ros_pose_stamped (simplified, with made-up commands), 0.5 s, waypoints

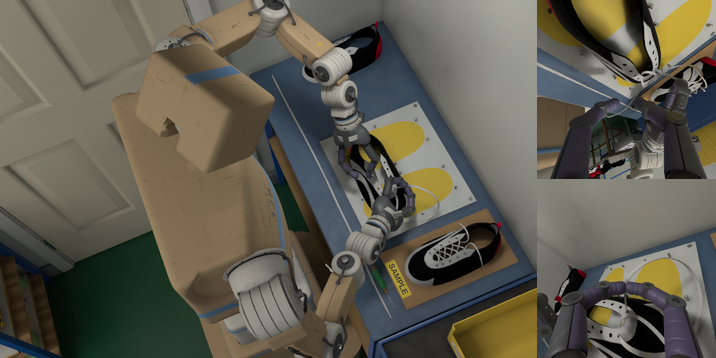R 455 -11 96, 79 54 -30, 28 -74 -61, 0, tips 0 -8 130, 0 5 131. L 359 63 110, -1 -57 -82, 78 -52 35, 19, tips 0 18 146, 0 -18 147. Base. Camera 51 -580 1660, 5 43 -90, 92 -37 -12
right_pose: {position: {x: 0.4550, y: -0.0107, z: 0.0958}, orientation: {x: -0.804, y: 0.039, z: -0.474, w: 0.358}}
right_gripper: {position: 0.0000}
right_thumb: {thumb_x: 0.0000, thumb_y: -0.0078, thumb_z: 0.1303}
right_index: {index_x: 0.0000, index_y: 0.0052, index_z: 0.1311}
left_pose: {position: {x: 0.3591, y: 0.0626, z: 0.1096}, orientation: {x: 0.860, y: 0.412, z: -0.136, w: 0.268}}
left_gripper: {position: 0.0192}
left_thumb: {thumb_x: 0.0000, thumb_y: 0.0182, thumb_z: 0.1463}
left_index: {index_x: 0.0000, index_y: -0.0176, index_z: 0.1468}
base: {forward: 0.0000, left: 0.0000, turn_left: 0.000}

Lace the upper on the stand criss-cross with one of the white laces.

right_pose: {position: {x: 0.4442, y: 0.0001, z: 0.0758}, orientation: {x: -0.824, y: 0.079, z: -0.438, w: 0.351}}
right_thumb: {thumb_x: 0.0000, thumb_y: -0.0023, thumb_z: 0.1270}
right_index: {index_x: 0.0000, index_y: -0.0037, index_z: 0.1257}
left_pose: {position: {x: 0.3591, y: 0.0623, z: 0.1093}, orientation: {x: 0.860, y: 0.412, z: -0.136, w: 0.268}}
left_gripper: {position: 0.0197}
left_thumb: {thumb_x: 0.0000, thumb_y: 0.0181, thumb_z: 0.1462}
left_index: {index_x: 0.0000, index_y: -0.0179, index_z: 0.1469}
base: {forward: 0.0005, left: 0.0000, turn_left: 0.000}
